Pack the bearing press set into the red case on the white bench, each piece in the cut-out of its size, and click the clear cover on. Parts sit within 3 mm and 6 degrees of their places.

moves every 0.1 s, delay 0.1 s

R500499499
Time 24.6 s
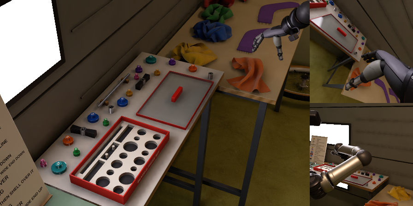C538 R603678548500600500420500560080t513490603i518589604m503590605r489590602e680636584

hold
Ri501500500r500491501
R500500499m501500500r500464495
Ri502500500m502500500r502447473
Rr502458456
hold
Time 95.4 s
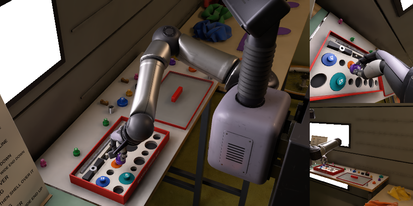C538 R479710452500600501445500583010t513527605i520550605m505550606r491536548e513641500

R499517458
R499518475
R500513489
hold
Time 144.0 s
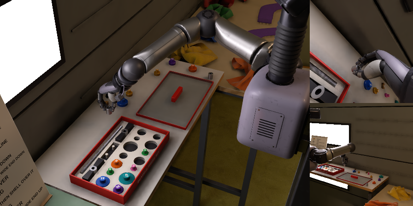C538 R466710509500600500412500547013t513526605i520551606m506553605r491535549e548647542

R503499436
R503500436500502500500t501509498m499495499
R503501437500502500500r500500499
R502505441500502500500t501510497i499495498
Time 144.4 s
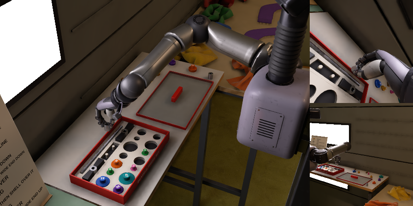C538 R466710488500600500413500550013t513526605i520551606m505552606r491536548e539646531

R502510447500502500500m500495498e481510463
R502514462r500501499
R501516476t500507498i499497499m500496498
R501512489500501501500r500500501
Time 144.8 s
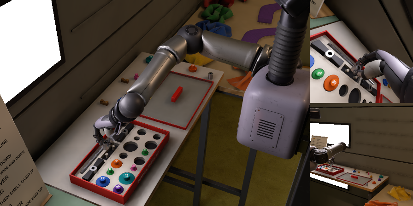C538 R467714471501600500414501552013t513526605i520551605m505552606r491536547e532649518

Rm500497499
hold
hold
hold
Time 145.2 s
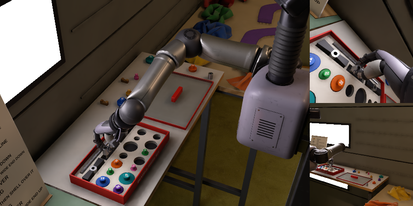C538 R467716469500600500415500552013t512526605i520551605m505553606r491536548e531651516

hold
hold
R501500500
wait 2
R501500500
R501500500501500499500
R501500501502500499500
R501500500
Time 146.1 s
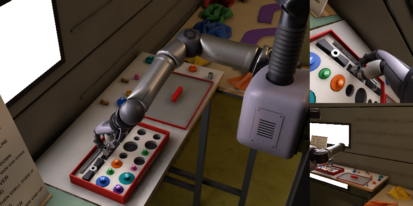C538 R467717470500600500415500552013t512526605i520551605m505553606r491536548e531651516

R501502500502500500500
R501504500
R501505500
R501506500
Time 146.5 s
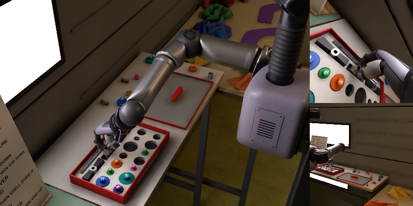C538 R467718470501600502415499552013t512526605i520551605m505553606r491536548e531651515

R501506499
R501506499
R500506499
R500506500
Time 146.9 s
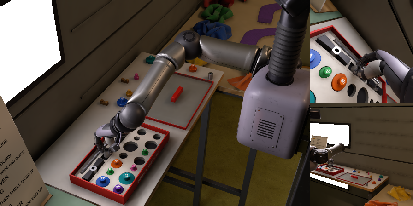C538 R467720470501600503415499552013t512526605i520551605m505553606r491536548e530652515

R501505500
R501503500
hold
hold
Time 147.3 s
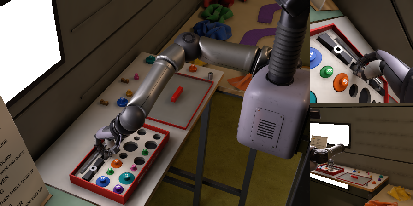C538 R467722470501600502415499552013t512526605i520551605m505553606r491536548e530653514

Rt500506498
Rt500502500i500499500m500499500
Rt500499500i500501500m500501500
Rt500498500i500502500m500503500
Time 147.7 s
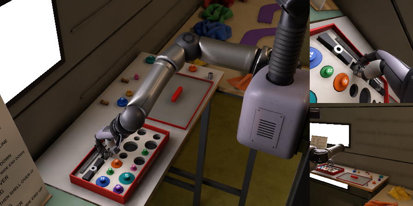C538 R467722470501600503415499552014t512526605i520551605m505553606r491536548e530653514

Rt500497500i500504500m500504500
Rt500496500i500504500m500505500
Rt500493500i500506500m500505500r500499503
Rt500492500r500499504
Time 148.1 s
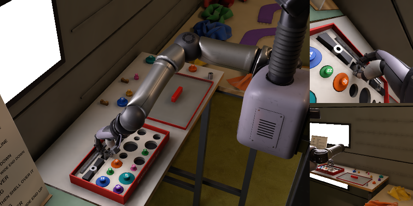C538 R467722470501600503415499552019t513524604i520555605m505557606r491536548e530653514

Rt500493500r500499505
Rr500499504
R501498500m500500499r500499503
R502488502t500499500
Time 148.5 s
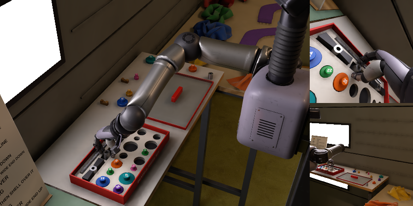C538 R467722470501600503415499552030t513516604i520559605m505560606r491534554e530653514

R506478507500501500500t500501500
R518475521500502500500t500503500
R531479537500503500500e521483542
R541487548500503500500
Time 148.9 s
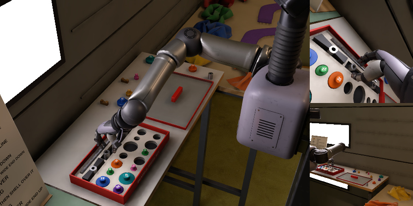C538 R469717473501600502415499553030t513517604i520560605m505559605r491534555e532649518

R545494553499503500500t500501500
R546498554499503500500
R546499554500504500500
R547499554500504499500e549496548
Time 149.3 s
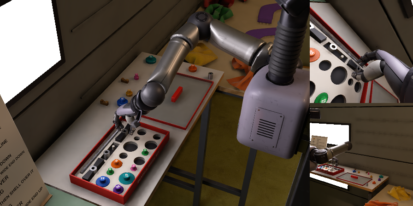C538 R483714490500600502417499556028t513519604i520560605m505559605r491534555e543644536

R547499554500504499500
R547500555500504499500
R546500555500504500500
R546500554e572506533
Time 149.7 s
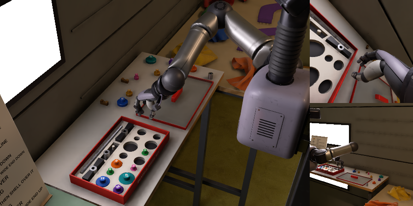C538 R499713509500600501420499560028t513519604i520560605m505559605r491534555e561643551

R545500553500503500500e577513528
R542500554500504499500
R539500557500504499500
R538499558500504500500
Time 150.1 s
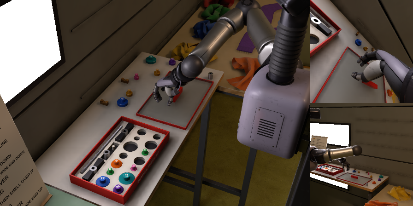C538 R515714528500600501422499563028t513519604i520560605m505559605r491534555e586646562

R539499557500504500500
R543499554500504500500
R547500551500503500500
R550500549500503500500
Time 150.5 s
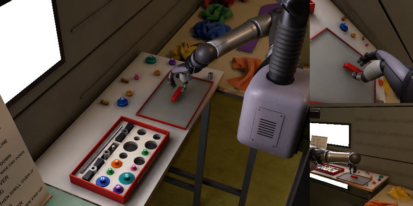C538 R528713548500600500425500566028t513519604i520560605m505559605r491534555e615656561

R551500548500504500500e564541461
R550500549e552533460
R548501551501504499500
R544503551501504499500
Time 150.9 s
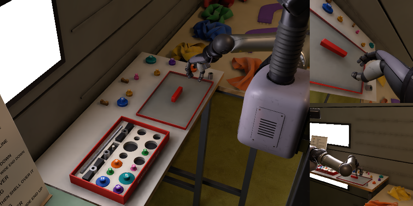C538 R545713565500600500428500569028t513519604i520560605m505559605r491534555e638671549

R540506547
R530510536500503500500
R520513524
R510510512
